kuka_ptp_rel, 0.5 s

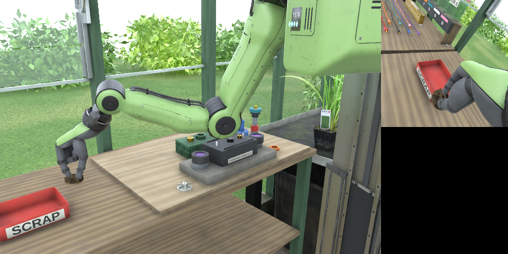R joints 16 12 95 -76 30, 573 -259 134, 4 10 -99, 89 -46 -1, 3, tips 15 35 124, 15 61 125, 7 44 64, -10 43 56. Torso joints 840. Base. Camera 460 520 486, -23 -92 -31, -97 24 -2

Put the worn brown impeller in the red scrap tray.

PTP_REL {A1 11.70, A2 0.06, A3 -29.73, A4 18.36, A5 -1.92}
GRIP(0.0)
SET_thumb({thumb_x 2.3, thumb_y 7.4, thumb_z -3.2})
SET_index({index_x 2.1, index_y -7.5, index_z -3.0})
SET_middle({middle_x 0.0, middle_y 1.0, middle_z -1.1})
SET_ring({ring_x 0.0, ring_y 0.0, ring_z -1.1})
